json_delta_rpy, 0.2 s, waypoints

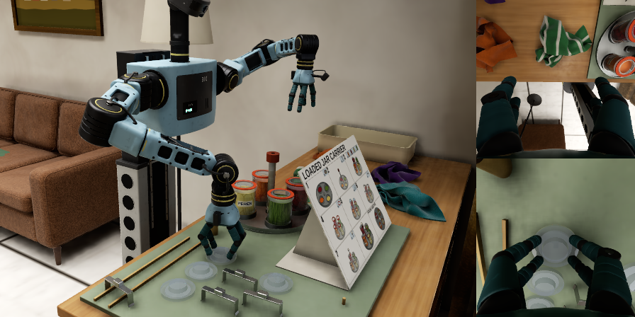R 431 -311 35, 0 0 -100, 97 24 0, 39, tips 19 -28 131, 19 28 131, -19 28 131, -19 -28 131. L 363 324 310, 0 0 -100, 0 -100 0, 112, tips 19 66 131, 19 -66 131, -19 -66 131, -19 66 131. Base. Camera 973 -1160 611, -48 82 -31, 86 52 3

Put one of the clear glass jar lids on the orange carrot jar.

{"right": {"position": {"x": 0.0, "y": 0.4, "z": -1.2}, "grip": 0.15, "thumb": {"thumb_x": 0.0, "thumb_y": 12.2, "thumb_z": 0.0}, "index": {"index_x": 0.0, "index_y": -12.3, "index_z": 0.0}, "middle": {"middle_x": 0.0, "middle_y": -12.3, "middle_z": 0.0}, "ring": {"ring_x": 0.0, "ring_y": 12.3, "ring_z": 0.0}}, "left": {"position": {"x": 0.4, "y": -0.2, "z": 0.0}}}
